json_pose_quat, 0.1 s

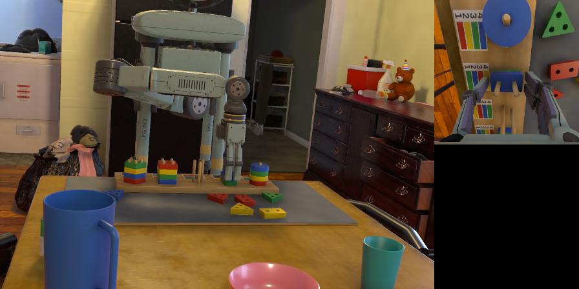R 549 92 63, 0 0 -100, 100 4 0, 70. Base. Camera 2036 -239 451, -96 19 -20, 17 98 8
{"arm": {"position": [0.549, 0.092, 0.063], "rotation": [0.001, -0.692, -0.722, 0.001], "gripper": 0.070}, "base": [0.000, 0.000, 0.000]}

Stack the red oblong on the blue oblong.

{"arm": {"position": [0.549, 0.092, 0.090], "rotation": [0.001, -0.689, -0.725, 0.001]}}
